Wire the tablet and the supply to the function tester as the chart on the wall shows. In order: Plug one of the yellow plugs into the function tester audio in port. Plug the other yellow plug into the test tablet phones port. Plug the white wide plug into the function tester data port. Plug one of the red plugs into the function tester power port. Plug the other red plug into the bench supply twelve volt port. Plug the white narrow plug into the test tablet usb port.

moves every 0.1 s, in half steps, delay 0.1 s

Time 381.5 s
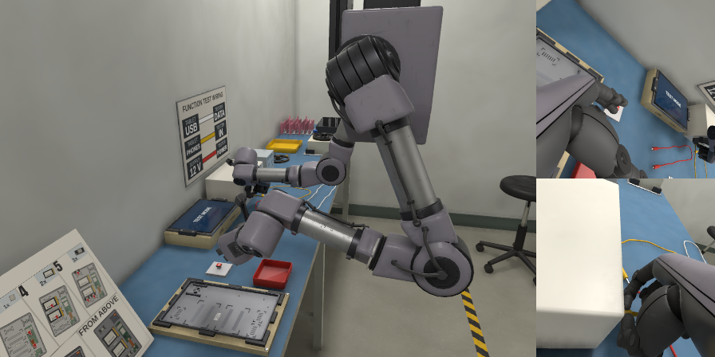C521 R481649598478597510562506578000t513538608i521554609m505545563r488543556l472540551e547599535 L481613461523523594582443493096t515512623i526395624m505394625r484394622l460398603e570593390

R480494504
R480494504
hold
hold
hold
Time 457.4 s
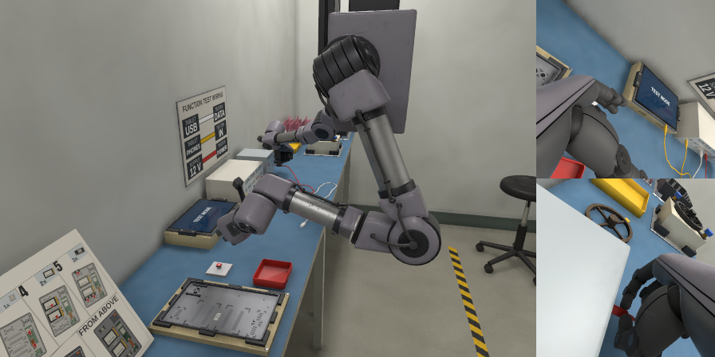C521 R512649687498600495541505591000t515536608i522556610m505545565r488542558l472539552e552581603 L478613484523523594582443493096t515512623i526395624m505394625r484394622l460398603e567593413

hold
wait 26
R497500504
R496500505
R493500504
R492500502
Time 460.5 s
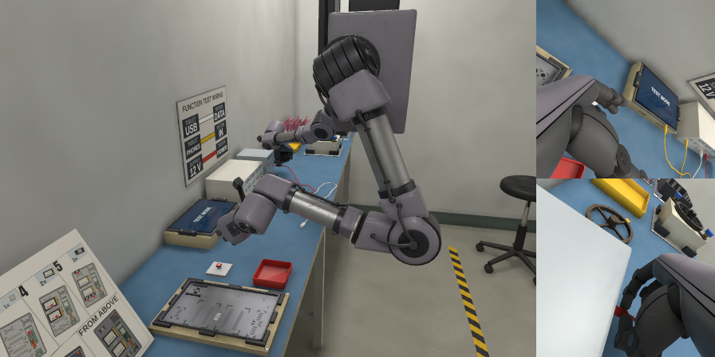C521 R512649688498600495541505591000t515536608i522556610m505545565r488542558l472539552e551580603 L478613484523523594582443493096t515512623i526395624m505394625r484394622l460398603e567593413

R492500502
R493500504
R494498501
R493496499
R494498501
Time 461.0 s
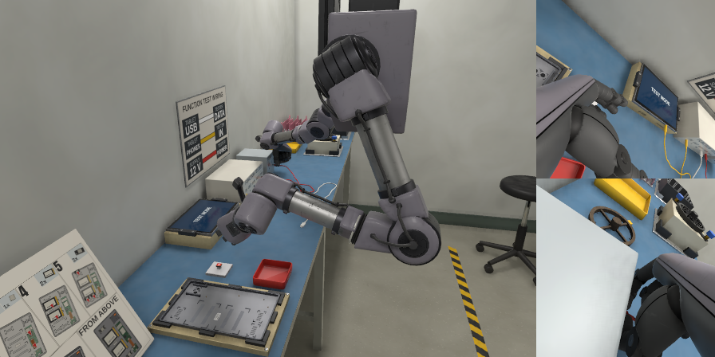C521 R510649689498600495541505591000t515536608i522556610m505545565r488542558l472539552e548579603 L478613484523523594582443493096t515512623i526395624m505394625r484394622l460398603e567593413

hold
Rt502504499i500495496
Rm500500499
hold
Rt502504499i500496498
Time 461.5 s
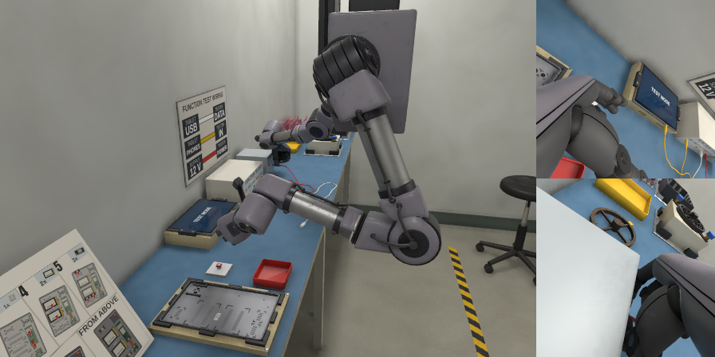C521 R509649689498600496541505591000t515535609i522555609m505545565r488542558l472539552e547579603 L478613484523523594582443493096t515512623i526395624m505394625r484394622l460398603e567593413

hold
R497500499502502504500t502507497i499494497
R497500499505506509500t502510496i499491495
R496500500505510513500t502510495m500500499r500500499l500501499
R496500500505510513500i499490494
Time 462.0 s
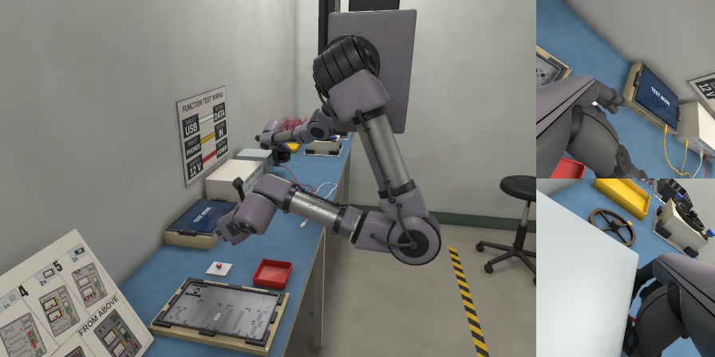C521 R509649689495600497543505590000t515536609i522555609m505545564r488542558l472539552e549580603 L478613484524523594582443493096t515512623i526395624m505394625r484394622l460398603e567593413

R494500501507510512500t503513494i499488493m500500499
R494500501507510512500t504515492i499487491
R494500501504506512500t505517491i499486490r500501499
Rt505519489i499484489
Rt506521487i499483487m500500499l500500499
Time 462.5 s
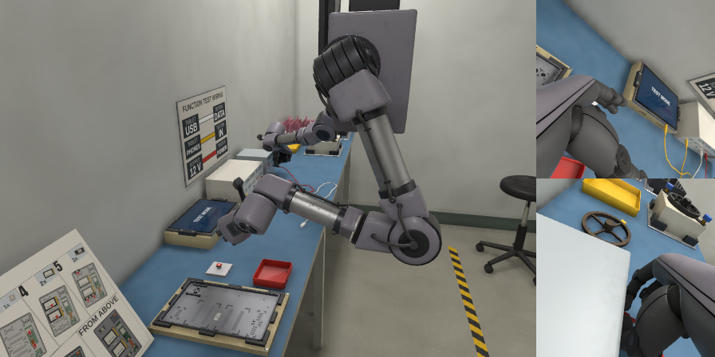C521 R508649688484599502550506586000t514536610i522555609m505545563r488543556l472540551e553582602 L478613484524523594582443493096t515512623i526395624m505394625r484394622l460398603e567593413

Rt506522486i499482487
hold
R495494503500500496500
R493492504499500489500
R493490504497500486500
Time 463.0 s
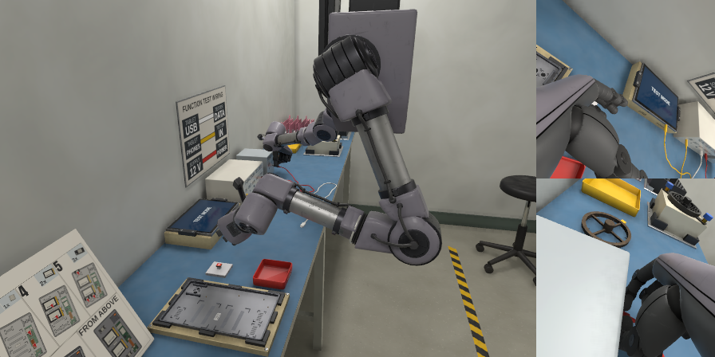C521 R508649689485599502550506586000t514536610i522554609m505545562r488543556l472540550e553582602 L478613484524523594582443493096t515512623i526395624m505394625r484394622l460398603e567593413

R493488504495500487500
R491490505497500490500
R493496504t504516491i499486491
hold
R500500500
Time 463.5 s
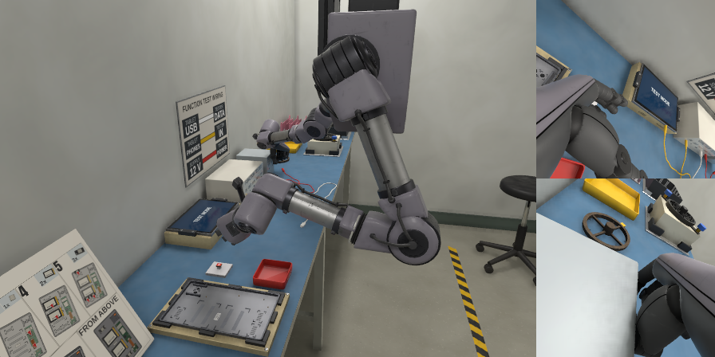C521 R507647689494600500550503586000t513544605i521549606m505545562r488543556l472540550e545579603 L478613484523523594582443493096t515512623i526395624m505394625r484394622l460398603e567593413

Rt506515491i499486491
Rt506516491
hold
Rt505504500i500499501m500501498r500501498l500501499
Rt503493504i501509506m500500503r500499502l500499502
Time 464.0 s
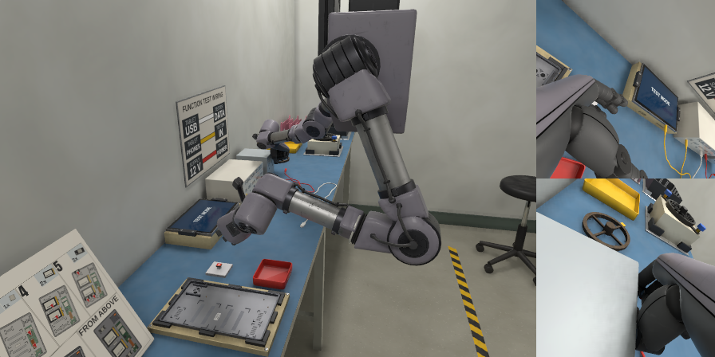C521 R507647689494600500550503586000t512549604i521542604m505545562r488543556l472540550e544579603 L478613484523523594582443493096t515512623i526395624m505394625r484394622l460398603e567593413

Rm500499507r500497506l501498505
Rt503495502m500498509r500497508l501498506
Rt503495502i501506503m500499507r500498506l500499505
Rt502495501m500500504r500499504l500499504
Rm500500503r500500503
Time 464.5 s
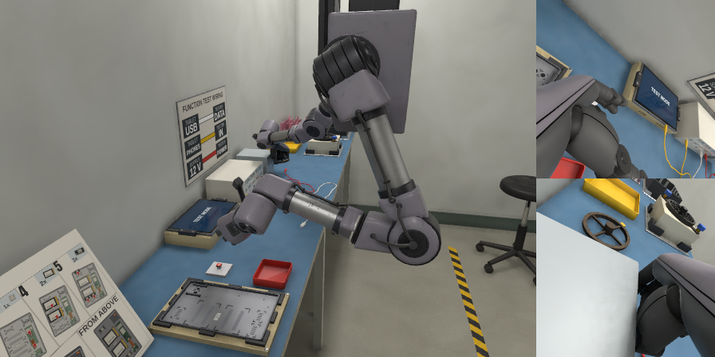C521 R507647689494600500550503586000t511545607i521547607m505543572r489540563l473538557e544579603 L478613484523523594582443493096t515512623i526395624m505394625r484394622l460398603e567593413

Ri500506502
Rt502499500i500503500
R512496496502506504500t501499500i500501500
R534490487505518509500t500491502i501509501
R545488474508528511500t500482502i502519502l500500501
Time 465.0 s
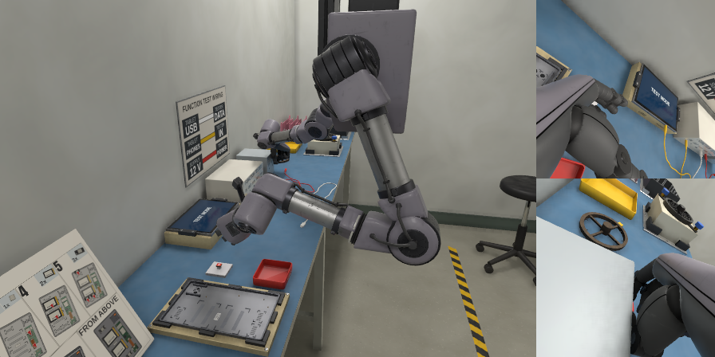C521 R508647689492600501554503584000t513541607i521553609m505543574r489540566l473538559e546579603 L478613484523523594582443493096t515512623i526395624m505394625r484394622l460398603e567593413

R531490470508530511500t501479501i502520500
R514490467507532514500t501485501
R505490466507532514500t501494499
R504492464507532514500t501499499i500501500
R504494464507532514500
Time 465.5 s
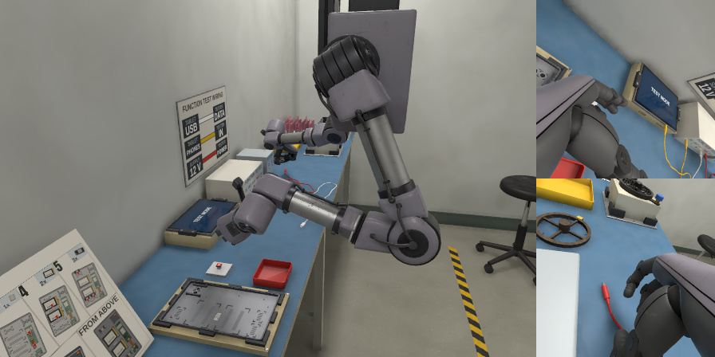C521 R514644681482597513575505566025t514519609i523574610m505543574r489540566l473538560e562584601 L478613484524523594582443493096t515512623i526395624m505394625r484394622l460398603e567593413

R502494470506526511500i500499500
R501498486503514505500
R501500497t501501500i500499500
Ri500499500
hold
B499496500
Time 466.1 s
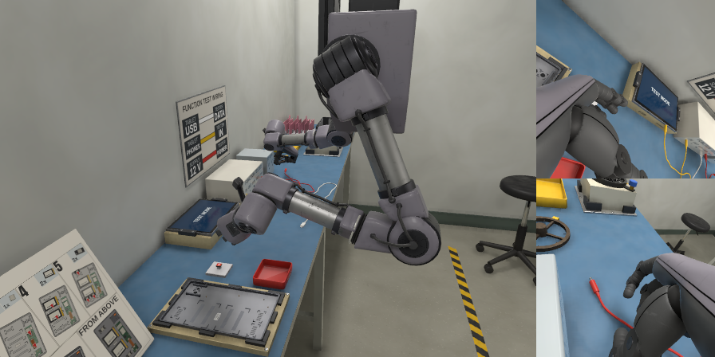C521 R515643676478595520584508553023t515520608i523573610m505543574r489540566l473538560e565586599 L478613484523523594582443493096t515512623i526395624m505394625r484394622l460398603e567593413

B496485500
B493470500
B491460500
B490459500
B492468499
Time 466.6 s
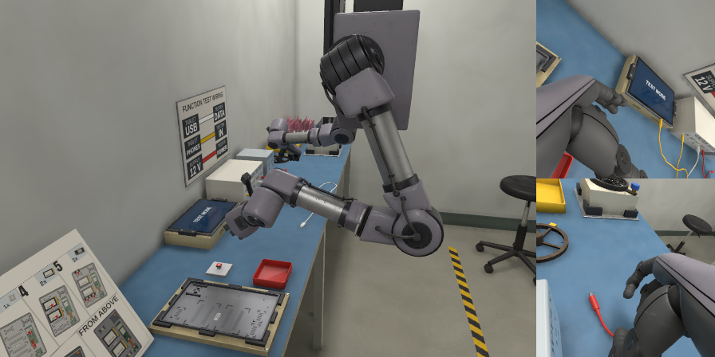C521 R520643686478595520584508553023t515520608i523573610m505543574r489540566l473538560e571586608 L484613493524523594582443493096t515512623i526395624m505394625r484394622l460398603e573593423

B496484499
hold
hold
hold
hold
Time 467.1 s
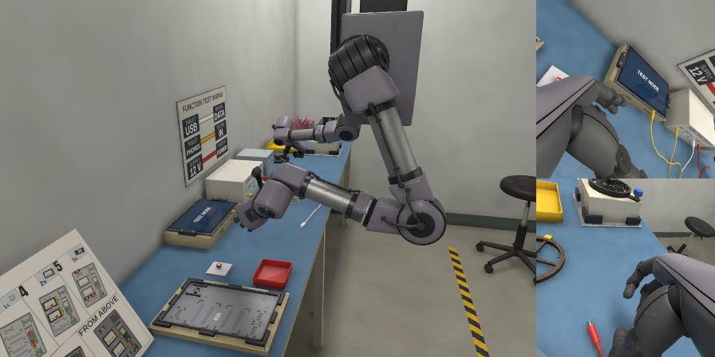C521 R525643693478596520584508553023t515520608i523573610m505543574r489540566l473538560e576586616 L488613501524523594582443493096t515512623i526395624m505394625r484394622l460398603e577593431

hold
hold
R483522507500502500500i500499500
R466542513500506500500t500503500
R463546511i500497499l500500499
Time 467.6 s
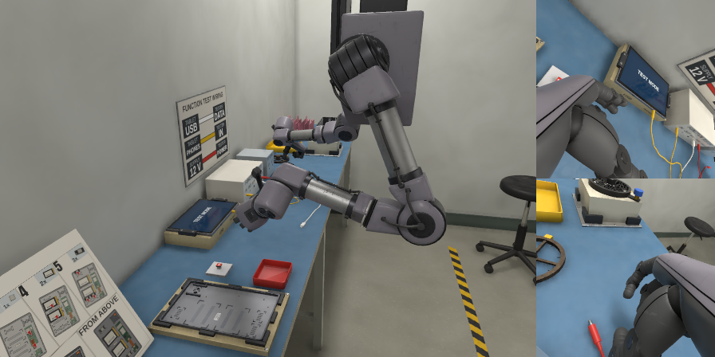C521 R524644694479596520585508553022t515520608i523572610m505543574r489540566l473538560e573586615 L489613501524523594582443493096t515512623i526395624m505394625r484394622l460398603e577593430

R471544509500504500500t500501500i500499500l500500499
R487536505t500499500l500500501
R494528501t501502499i500497499m500500499r500500499l500500499
R497526499t500500501i500499500m500500501r500500501l500500501
R499526498t500501500i500499500m500500501l500500501
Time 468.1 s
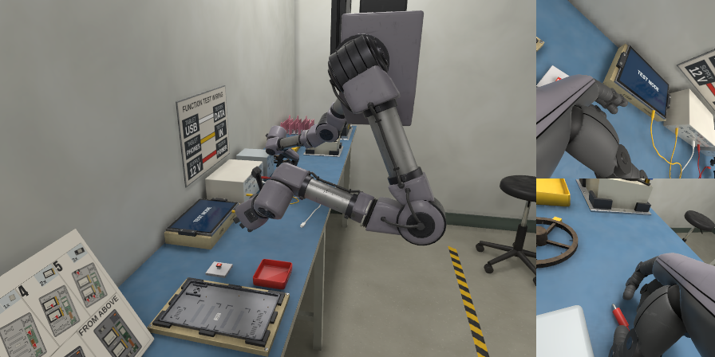C521 R518655696479596520586508550019t516522608i523570609m505543574r489540565l473538559e557585613 L488613501524523594582443493096t515512623i526395624m505394625r484394622l460398603e577593431

R500516500t500504499i500496499m500500499r500500499l500500499
R502508499500498500500t500500499i500499500m500501500r500499500l500500499
R508504498500486500500t500500501i500501501r500499500
R514502497500474500500t500499501m500500501r500500501l500500501
R519500497500468500500
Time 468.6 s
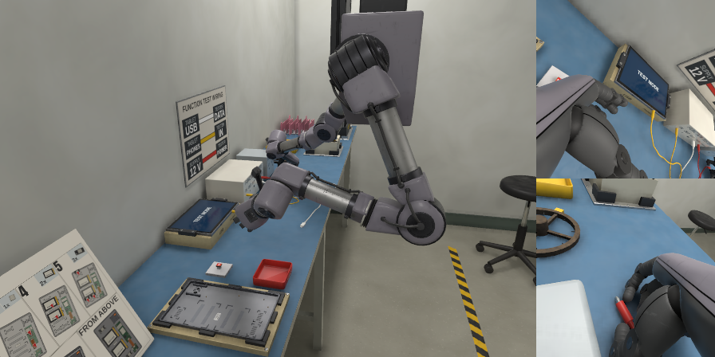C521 R518659696478596520584508554017t516524608i523568609m505544574r489540566l473538559e557586612 L488613501524523594582443493096t515512623i526395624m505394625r484394622l460398603e577593431

R519498497500466500500
R518500495500464500500
R518500495501464502500
R518500495499464503500
R518500495498464501500
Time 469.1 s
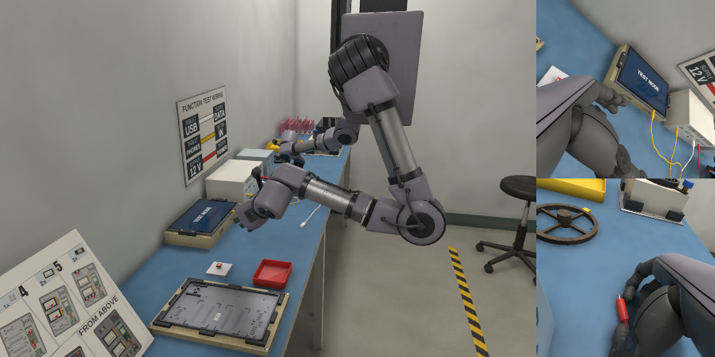C521 R523659695473596512562507578017t516524609i523569610m505543574r489540566l473538560e576589612 L488613501524523594582443493096t515512623i526395624m505394625r484394622l460398603e577593430

R515500494500462500500
R511500494500464500500t499499500
R507500496500464500500
R504500500501464502500
R504500500498464501500
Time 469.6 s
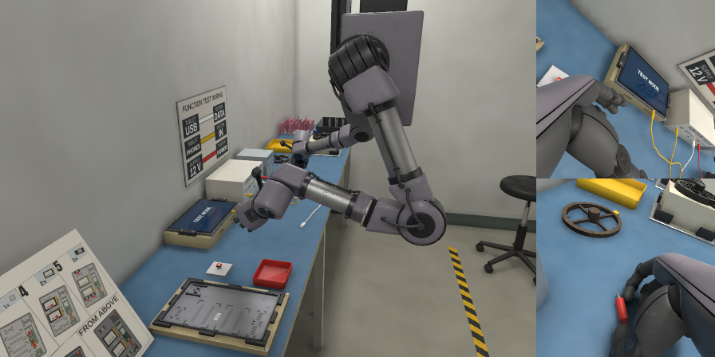C521 R526659693471596502532507595018t515523608i523569610m505543574r489540566l473538560e590586614 L488613501524523594582443493096t515512623i526395624m505394625r484394622l460398603e577593430

R504500498498464501500
R504500498500464500500
R504500498500464500500
R504500498500464500500
R502498499501464502500
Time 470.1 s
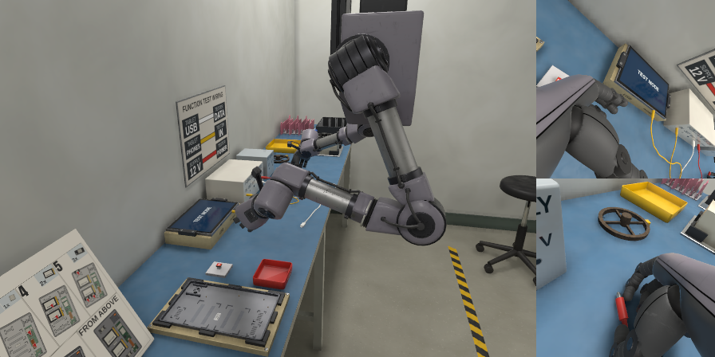C521 R527659692472596492498508600018t515523609i523569610m505543574r489540566l473538560e597582617 L488613501524523594582443493096t515512623i526395624m505394625r484394622l460398603e577593430

R501500497498464501500
R501500497498464501500
R502498499500464500500
R504498498500464500500t500501500
R503500496500470500500
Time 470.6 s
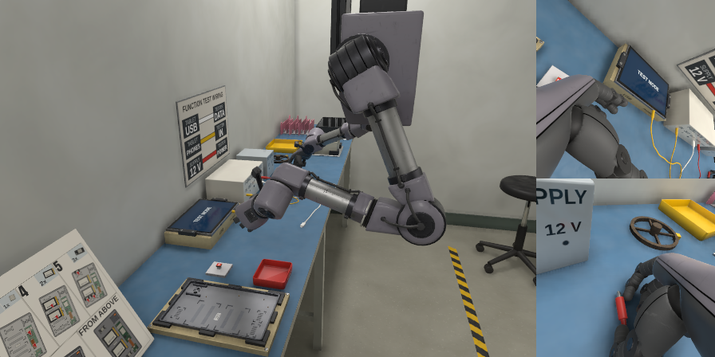C521 R527659691476595483465508593018t515523609i523569610m505543574r489540566l473538560e600578622 L488613501524523594582443493096t515512623i526395624m505394625r484394622l460398603e577593431

R502498499500480500500
R501494497500498500500
R499486498500516500500
R501474497499526498500
R504464498499528498500t500501500i500498500
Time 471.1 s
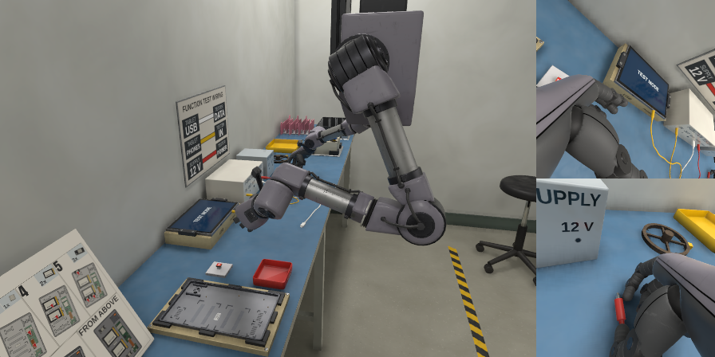C521 R528657691477596481456508589017t515524609i523569610m505543574r489540566l473538560e601575624 L488613501524523594582443493096t515512623i526395624m505394625r484394622l460398603e577593431

R504468498500530500500t500504500i499495500
R503480496500532500500t501502499i500498499r500500499
R503488494500536500500t500499500i500499500
R504490495500536500500t500502500i500499500
R505490497501536502500t500501499i500497499m500500499l500500499
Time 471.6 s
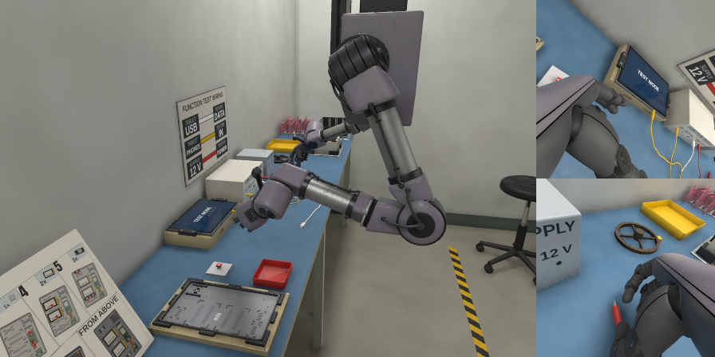C521 R529650690474596488484508598013t516526608i523566609m505543574r489540566l473538560e606573623 L488613501524523594582443493096t515512623i526395624m505394625r484394622l460398603e577593431

R505490497501536502500t500501500i500499500m500500499r500500501l500500499
R504492495500536500500m500500501l500500501
R502492495500536500500t500503499i500497499m500500499r500500499l500500499
R502490495500536500500t500501500i500500501m500500501r500500499l500500501
R504492495500536500500i500501500r500500501
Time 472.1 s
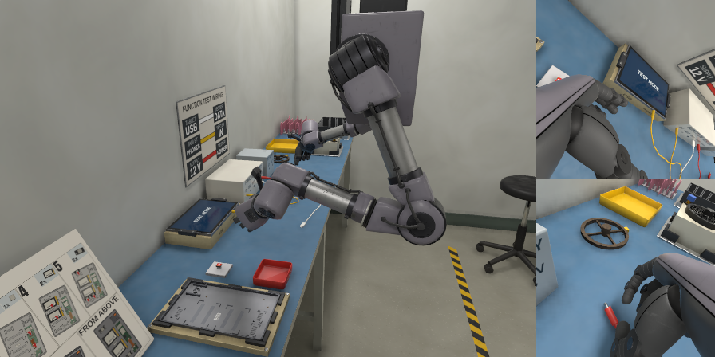C521 R530648689470595498518508598011t516528608i522564609m505543574r489540566l473538559e605576621 L488613501524523594582443493096t515512623i526395624m505394625r484394622l460398603e577593431

R504492495500536500500m500500501r500500501l500500501
R504492495499536498500i500501500
R504490495499536498500
R504490495500536500500
R503492496500536500500
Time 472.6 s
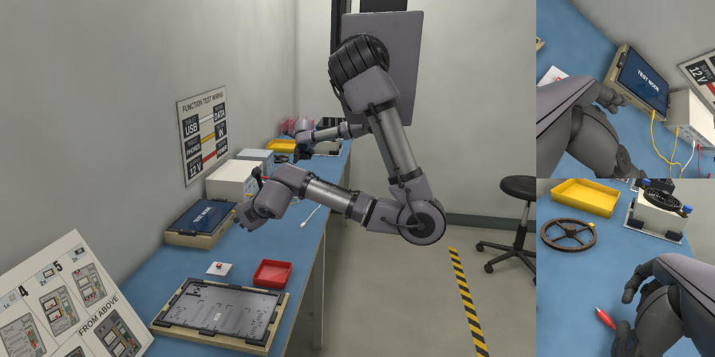C521 R531645688471596508550508586011t515528608i522565609m505543575r489540566l473538560e600580618 L488613501524523594582443493096t515512623i526395624m505394625r484394622l460398603e577593431

R503494496499532498500
R503494496499528498500
R503494496500524500500
R502496499500516500500
R500498500500508500500
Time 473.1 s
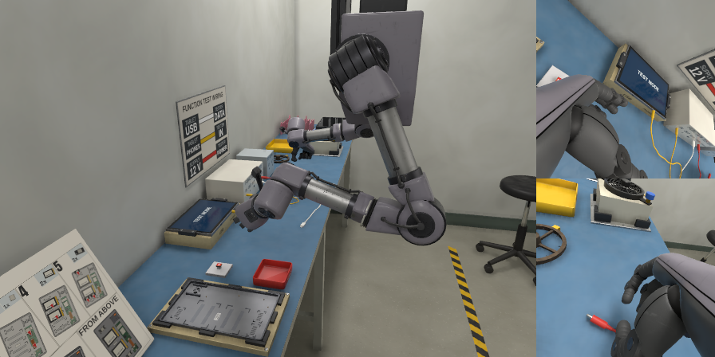C521 R532643688475595516573508568011t515528608i522565610m505543575r489540566l473538560e594584617 L488613501524523594582443493096t515512623i526395624m505394625r484394622l460398603e577593431

R500500500500504500500
hold
hold
hold
R495520507500514500500
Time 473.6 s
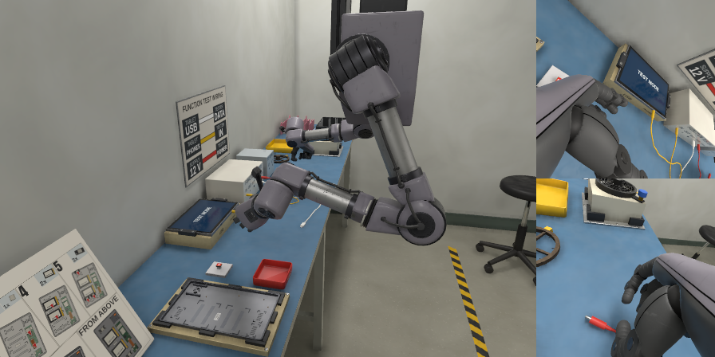C521 R532643688475595517576508565011t515528608i522565610m505543575r489540566l473538560e592584617 L488613501524523594582443493096t515512623i526395624m505394625r484394622l460398603e577593431

R489542513500530500500
R482552514500536500500
R484552513502534499500
R490542507502520499500
R496532502502508499500
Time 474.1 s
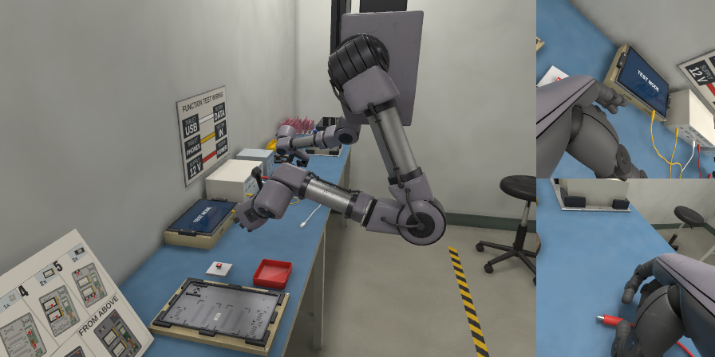C521 R529654691480596522590508544011t515528608i522565610m505543575r489540566l473538560e575588613 L488613501524523594582443493096t515512623i526395624m505394625r484394622l460398603e577593431

R500526500
R500524500500500500500
R500516500
hold
hold
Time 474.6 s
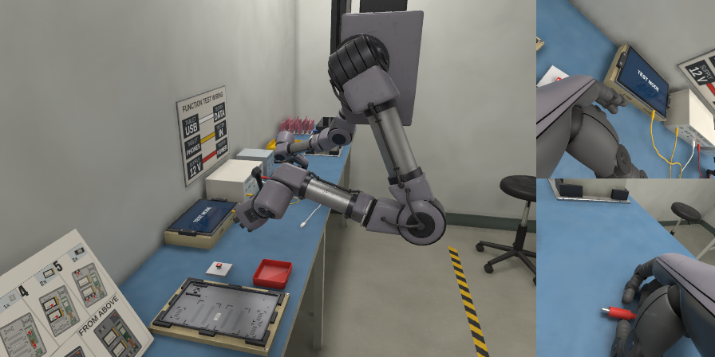C521 R529660691481595523590508542010t515528608i522564609m505543575r489540566l473538560e569589611 L488613501524523594582443493096t515512623i526395624m505394625r484394622l460398603e577593431

R499502498t500502500i500499501
Rt500505500i500496501
hold
Ri500495500
Rt500502500i500495500
Rt500502500i500495500
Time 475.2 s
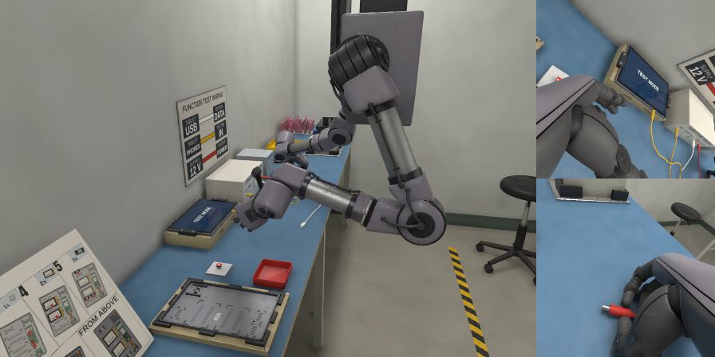C521 R529659692481595523590508542004t515533608i522560609m505543575r489540566l473538560e569589611 L488613501524523594582443493096t515512623i526395624m505394625r484394622l460398603e577593431

Rt500502500i500495500
Rt500503500i500495500
Rt500500499i500499499
Rt501503498i500497498m500500498r500500498l500500498
Rt501505497i500495496m500500497r500500497
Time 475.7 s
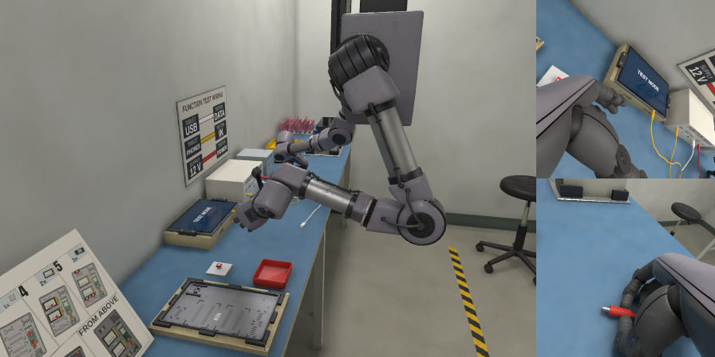C521 R529659691481595523590508542001t515534608i522556609m505543575r489540566l473538560e569589611 L488613501524523594582443493096t515512623i526395624m505394625r484394622l460398603e577593431

Rm500500497r500500497l500500497
Ri500495498m500500497r500500497
Rt501503500i500498500m500500497r500500497l500500498
Rt501502500m500500497r500500497l500500498
Rm500500497r500501498l500500498
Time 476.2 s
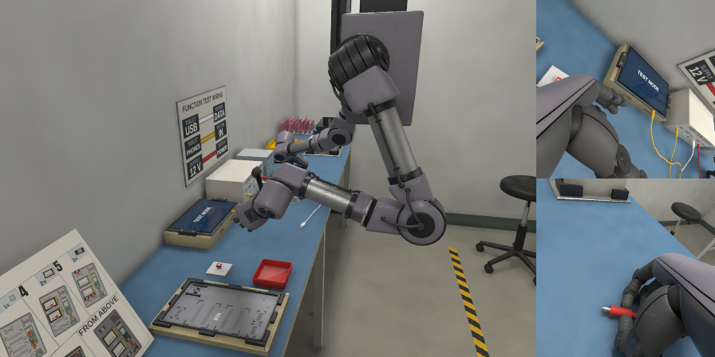C521 R529660691481595523590508542000t515535608i522555609m505544569r489540561l473538556e568589611 L488613501524523594582443493096t515512623i526395624m505394625r484394622l460398603e577593431

Rt501503499i500497499m500500497r500501498l500501498
Rt501505498i500496498m500500497r500501498l500501498
R500496500t501506497i500494497r500501498l500501498
R500488500t501507497m500501498r500501498l500501498
R501480502t501504498i500496498m500501498r500501498
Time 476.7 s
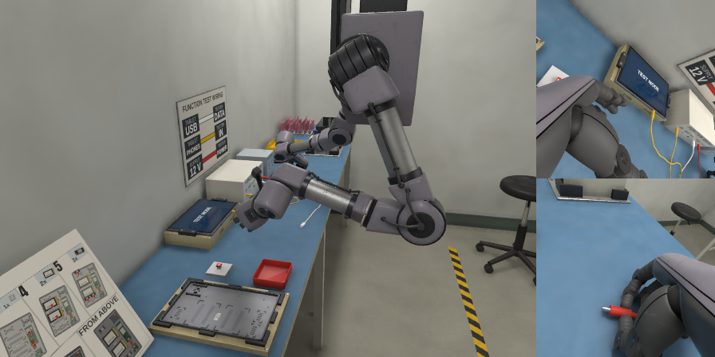C521 R529659691481595523590508542000t515535607i522555609m505544565r488542558l473539553e569589611 L488613501524523594582443493096t515512623i526395624m505394625r484394622l460398603e577593431

R501474502t501502499i500498499l500501499
R500454500r500500501
R499440498m500500501
R499450494499490498500t501504499i500497499l500500501
R497470490499480498500i500496498
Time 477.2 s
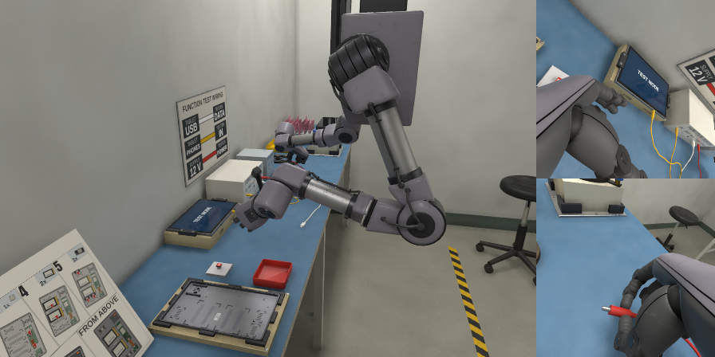C521 R529648691481595523590508543000t515535608i522555609m505545564r488542558l472540551e575588614 L488613501524523594582443493096t515512623i526395624m505394625r484394622l460398603e577593430

R497484486500472500500t501505498i500495497m500500499r500500499l500500499
R498492488498468501500t501503499i500497499l500500499
R498494488498468501500i500497499
R496494488500468500500m500500501l500500501
R497498486500468500500r500500501
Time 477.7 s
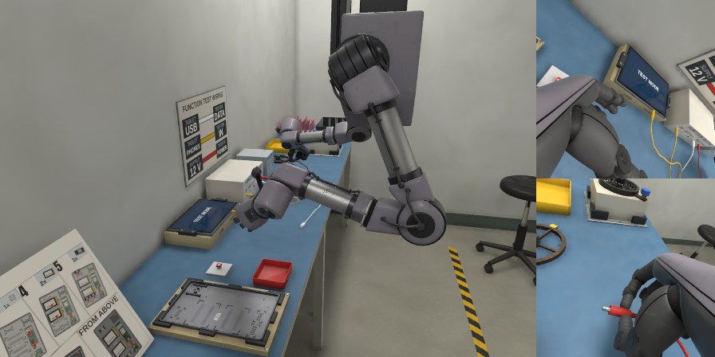C521 R528644687476596516575508566000t515535608i522555609m505545563r488542557l472540551e586587615 L488613501524523594582443493096t515512623i526395624m505394625r484394622l460398603e577593430

R497498486501470502500
R497498490501476502500
R498498492498480501500
R498498492498484501500
R499498494500486500500
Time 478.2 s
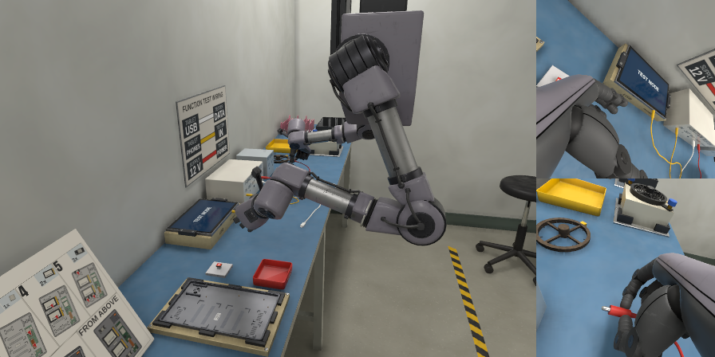C521 R527644684472596510557508582000t515535608i522555609m505545564r488542558l472540552e595585615 L488613501524523594582443493096t515512623i526395624m505394625r484394622l460398603e577593430

R499500498500492500500
R499500498500496500500
hold
R500500500500498500500
hold
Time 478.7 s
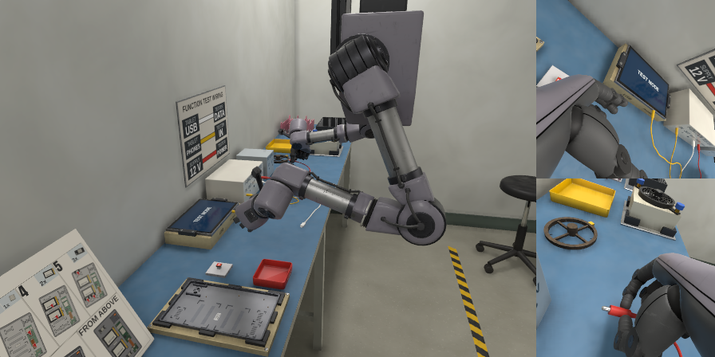C521 R527643683472596509552508585000t515535608i522555609m505545564r488542558l472540552e598584615 L488613501524523594582443493096t515512623i526395624m505394625r484394622l460398603e577593431

hold
R473512510499502494500
R446526517495502487500
R428530518494502485500i500497498
R434528517497500486500t501504498i500496497
